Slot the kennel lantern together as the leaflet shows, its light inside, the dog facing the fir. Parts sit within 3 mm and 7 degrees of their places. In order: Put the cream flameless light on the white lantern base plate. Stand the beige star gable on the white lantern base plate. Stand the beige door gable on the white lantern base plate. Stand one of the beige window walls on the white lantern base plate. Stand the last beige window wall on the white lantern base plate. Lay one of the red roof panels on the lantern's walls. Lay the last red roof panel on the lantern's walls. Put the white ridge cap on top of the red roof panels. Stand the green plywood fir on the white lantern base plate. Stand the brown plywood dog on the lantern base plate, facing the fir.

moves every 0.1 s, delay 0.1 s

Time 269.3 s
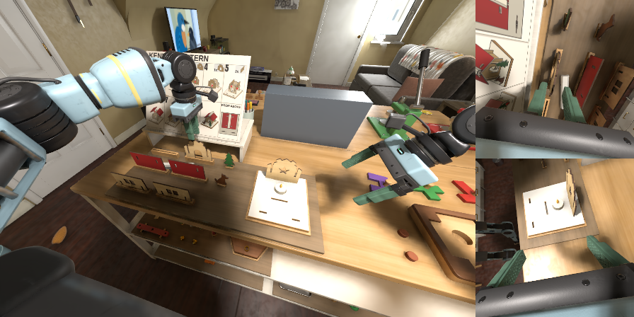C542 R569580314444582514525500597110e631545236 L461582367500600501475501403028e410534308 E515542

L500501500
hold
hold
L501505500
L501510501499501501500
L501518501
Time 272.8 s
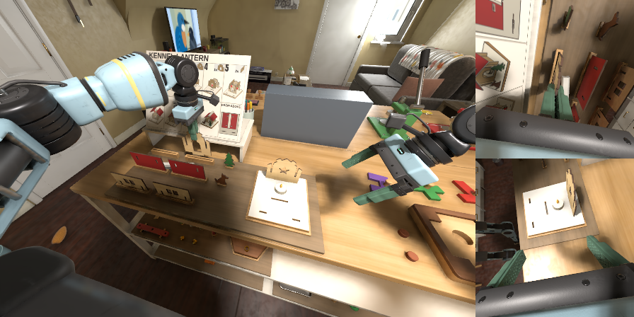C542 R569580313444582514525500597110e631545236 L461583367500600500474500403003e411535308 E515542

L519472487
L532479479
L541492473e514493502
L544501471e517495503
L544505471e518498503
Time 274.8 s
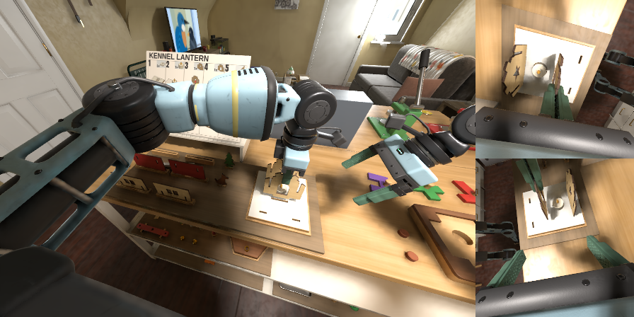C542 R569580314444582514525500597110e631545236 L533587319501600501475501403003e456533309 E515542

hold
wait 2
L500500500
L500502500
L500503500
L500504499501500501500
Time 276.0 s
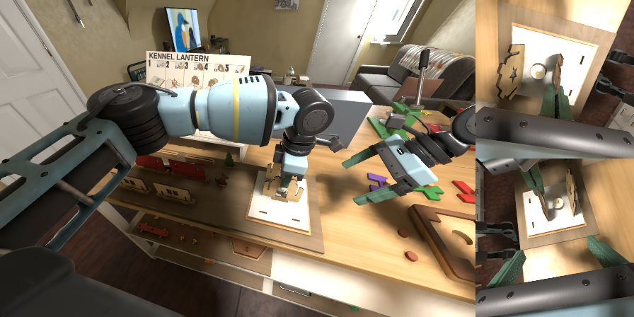C542 R569580314444582514525500597110e631545236 L533590319500600501475501403003e456535309 E515542

L500505500
L500505500
L500504500
L500502500
hold
hold
L500500500
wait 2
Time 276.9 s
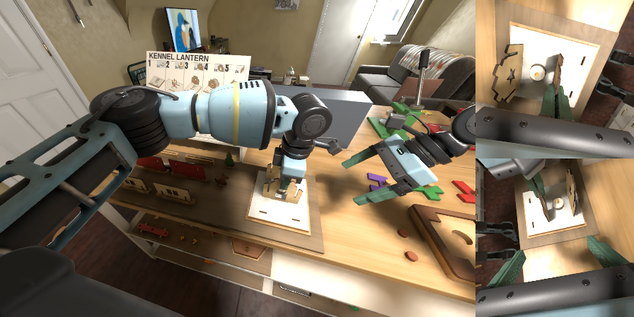C542 R569580314444582514525500597110e631545236 L533592319500600501475501403003e456536309 E515542

hold
L500500500500500500514
L500500500500500500513
hold
hold
L500498500
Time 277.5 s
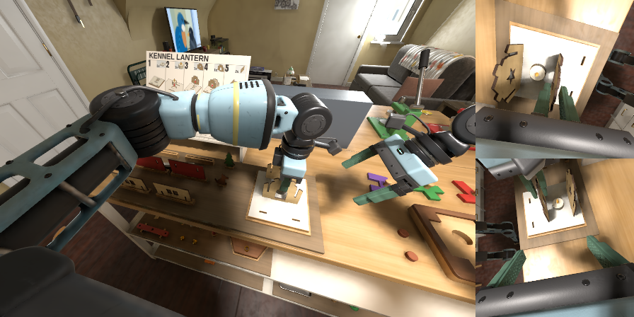C542 R569580314444582514525500597110e631545236 L533592319500600501475501403016e456536309 E515542

L500493500
L500486500
L500478500
L496473500
L484475502
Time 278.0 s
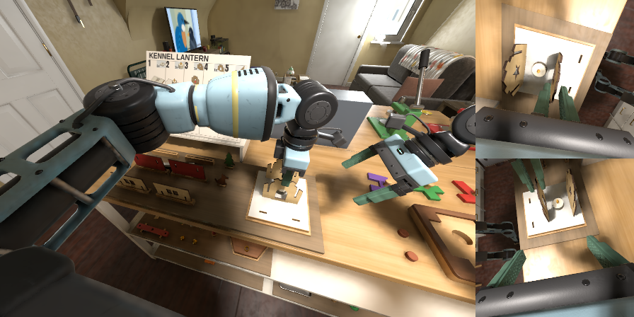C542 R569580314444582514525500597110e631545236 L533585319500600501475501403016e456533309 E515542

L469483504500500500512e469488504
L456493505
L449502505
L448505506
L448505507e450504499
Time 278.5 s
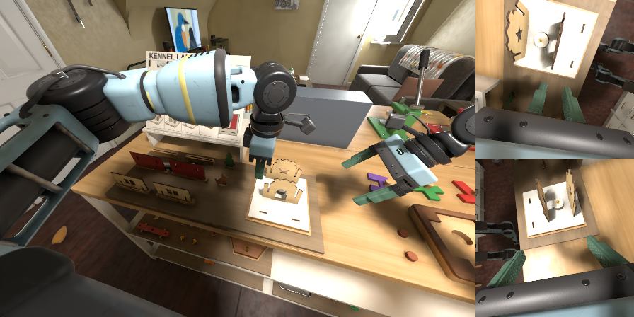C542 R569580314444582514525500597110e631545236 L512580321500600502475502403028e438530311 E515542

L448505506e450503495
L447505506e451504492
L447505506e452506489
L448503506e454505486
L448505506e454507483
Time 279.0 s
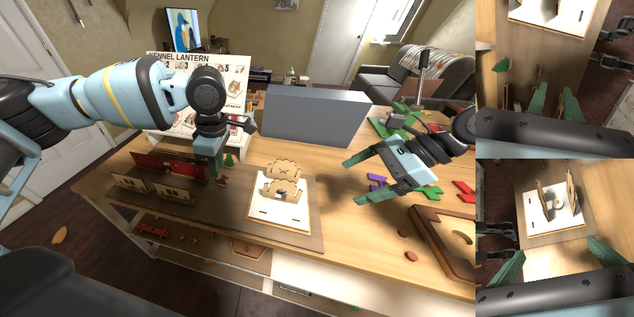C542 R569580314444582514525500597110e631545236 L483582325501600502475502403028e410532307 E515542

L447504506e456506480
L447505506499500501500e458507478
L448505506e460509476
L448504506e463507474
L448505506e466507473
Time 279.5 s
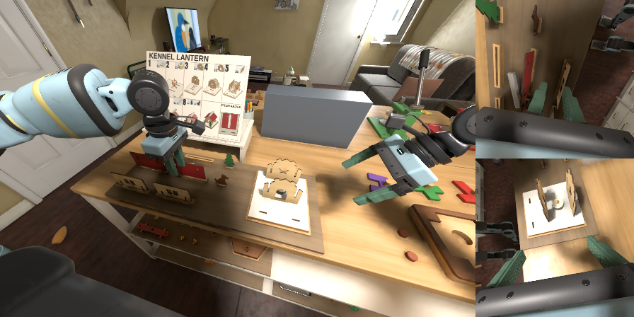C542 R569580314444582514525500597110e631545236 L454585328500600501475501403028e386536296 E515542

L448504506e469507472
L447505506500500500500e471507471
L448505506
L449505506
L454505505
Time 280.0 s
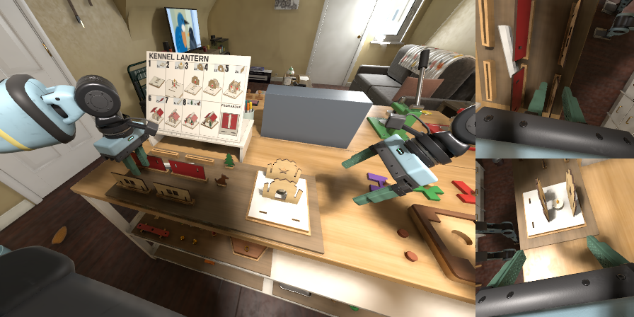C542 R569580314444582514525500597110e631545236 L425588331500600501474501403028e369540280 E515542

L462506504
L476509503
L489510502
L496508501
L499505500
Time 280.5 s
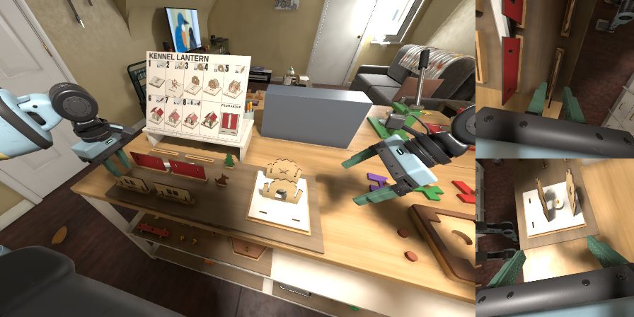C542 R569580314444582514525500597110e631545236 L411592333500600501474501403028e363543271 E515542

hold
hold
hold
L500504500499501500500
L500509500
L500515500499500500500
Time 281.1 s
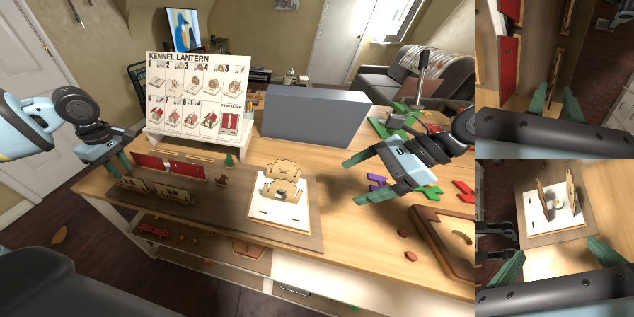C542 R569580314444582514525500597110e631545236 L411594333500600500474500404028e363544271 E515542

L499519500
L499518500
L500514500
L500509500
L500505500
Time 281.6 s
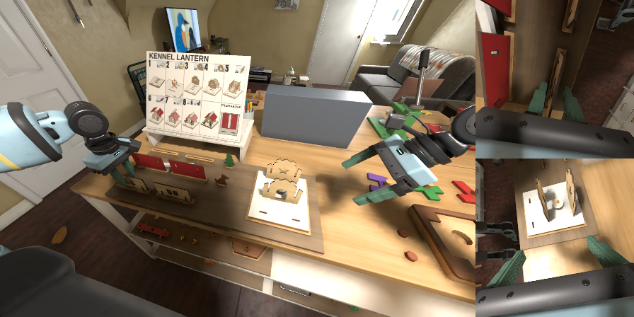C542 R569580314444582514525500597110e631545236 L410602333500600500474500403028e363545271 E515542

hold
hold
L500500500500500500472
hold
hold
hold
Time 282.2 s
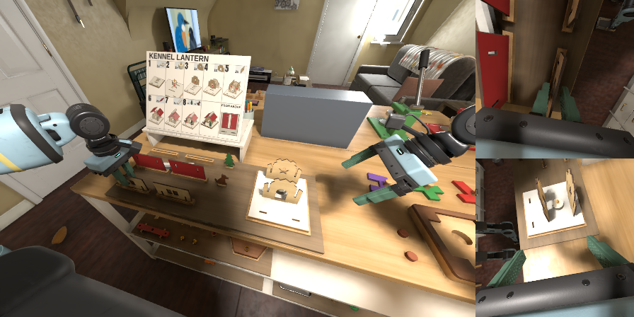C542 R569580314444582514525500597110e631545236 L410603333500600500474500403013e363546271 E515542

hold
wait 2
L500497499
L500494499
L500490500
L500487500
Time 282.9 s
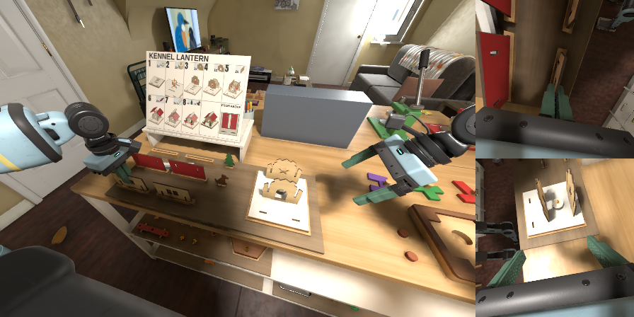C542 R569580314444582514525500597110e631545236 L410602333500600500474500403003e363545271 E515542

L500488500
L500491500
L500495500
L500497500
hold
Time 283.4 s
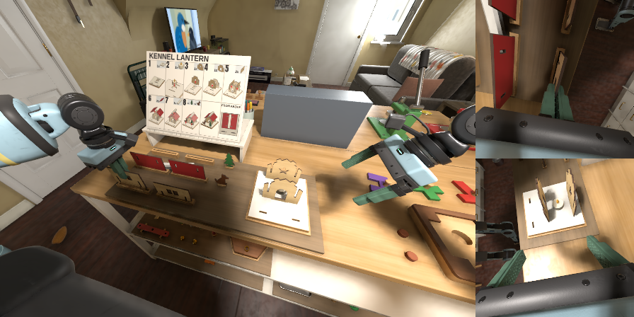C542 R569580314444582514525500597110e631545236 L410597333500600500474500403003e363545271 E515542

hold
hold
L501494500
L503486500
L509476500500497500500e503492506
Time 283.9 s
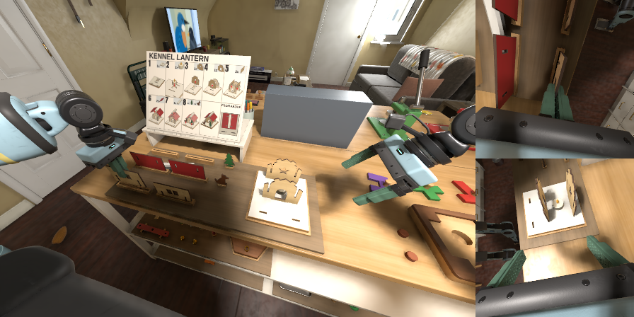C542 R569580314444582514525500597110e631545236 L411595333500600500474500403003e363544271 E515542

Re500500500 L518469500500493500500e507488511
L532473499500489500500
L544482498499486500500
L550488498500484500500
L550491498500483500500e524490526
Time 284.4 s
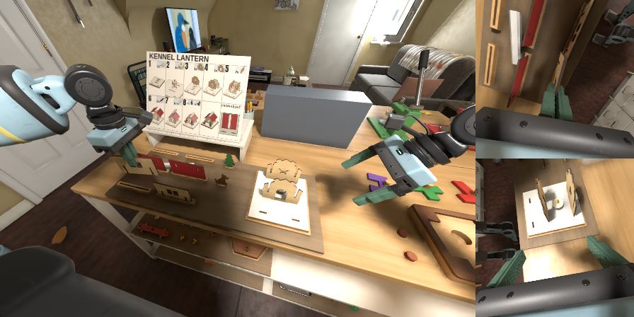C542 R569581314444582514525500597110e631546236 L427582332500600500493500400003e369540279 E515542

L551493497500483500500e528487527
L551492497500483500500
L551493497500483499500
L552494498500482499500
L552495497500482500500
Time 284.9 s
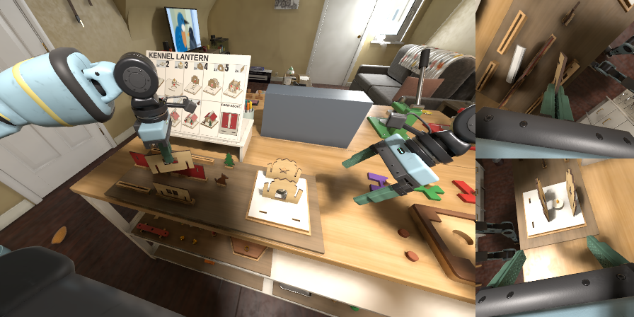C542 R569580313444582514525500597110e631545236 L455577331500600500525500403003e384533294 E515542

L551494497500483500500e540489521
L551494498501483499500e541488518
L551494498501482499500e543490516
L551494497500482500500e546491514
L551493498500483500500e547491511
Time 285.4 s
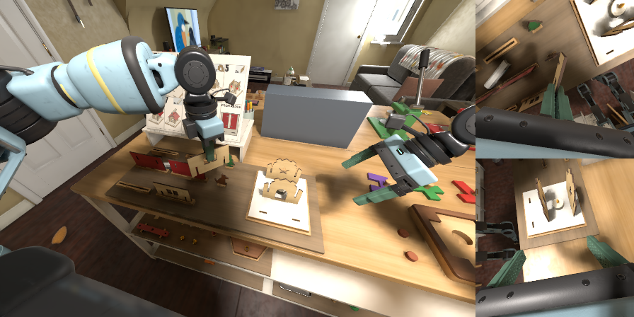C542 R569580313444582514525500597110e631545236 L483574329500600500556500417003e407528305 E515542

L551493498500483500500e548491508
L551494498500483499500e547493505
L551493497501483499500e547491501
L551493497501483500500
L551493498501483500500
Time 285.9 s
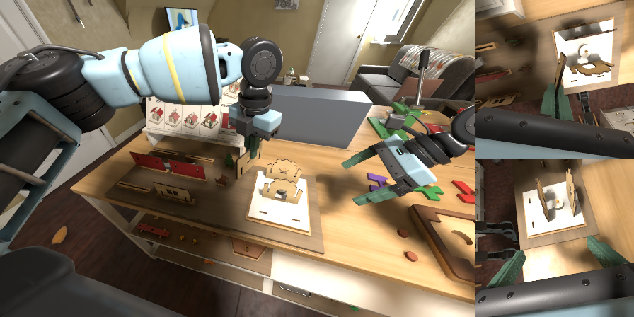C542 R569580314444582514525500597110e631546236 L511571328500600500580500440003e434524309 E515542

L552494498500483499500
L552495498500483499500
L549498498501484500500e552500484
L540510498501487500500e542503485
L529520499501490499500
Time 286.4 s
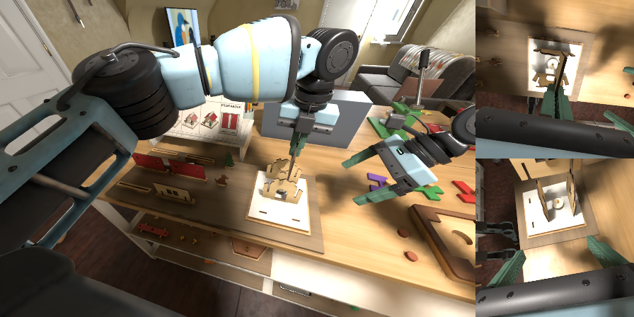C542 R569580314444582514525500597110e631545236 L539569327500600500594500467003e463523304 E515542

L516522500
L506516501500498499500
L501510501500499500500
L500505500
L500502500
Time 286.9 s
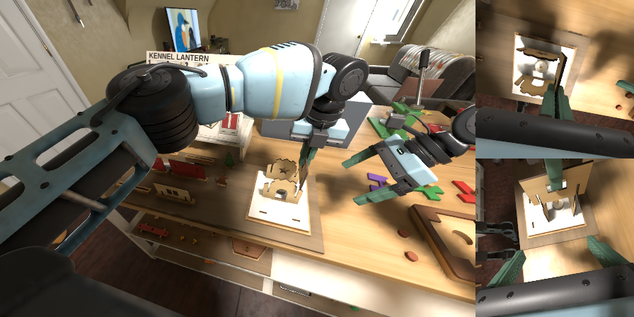C542 R569580314444582514525500597110e631545236 L545577327501600501597499475003e472527302 E515542

hold
hold
hold
L499502500
L499504500
L499506500
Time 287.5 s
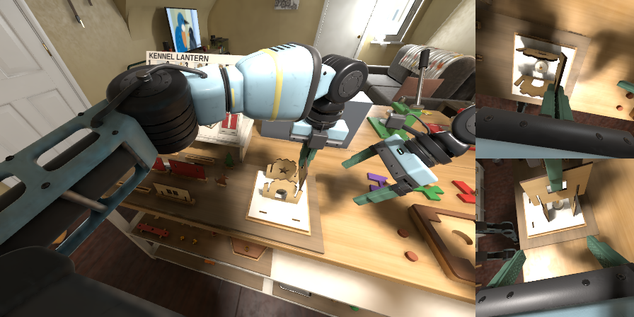C542 R569580314444582514525500597110e631545236 L545578327501600501597500474003e471528302 E515542

L500506500
L500507500
L500507500
L500508500
L500509500500499500500
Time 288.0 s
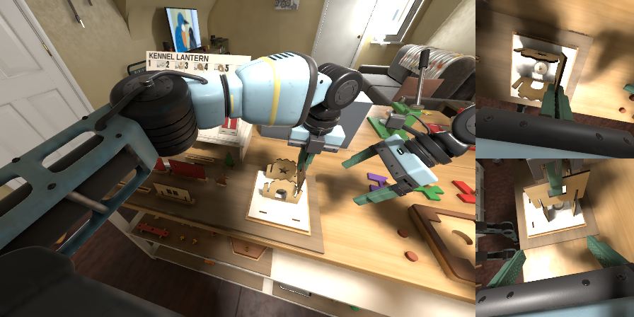C542 R569580314444582514525500597110e631545236 L545582327501600501597500474003e471530303 E515542

L500512500
L500514500
L500514500
L500514500
L500514499
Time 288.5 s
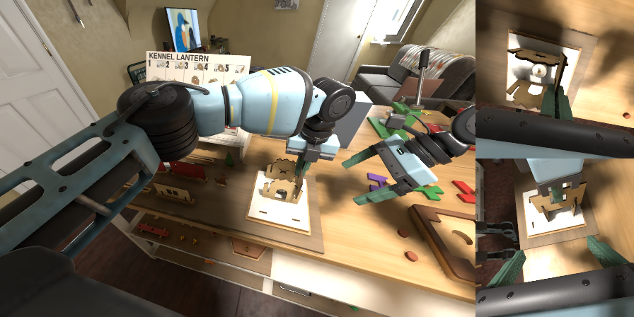C542 R569580314444582514525500597110e631545236 L545588327500600500597500475003e471533303 E515542

L500514499
L500514500e500503500
L500514500
L500511500
L500509500
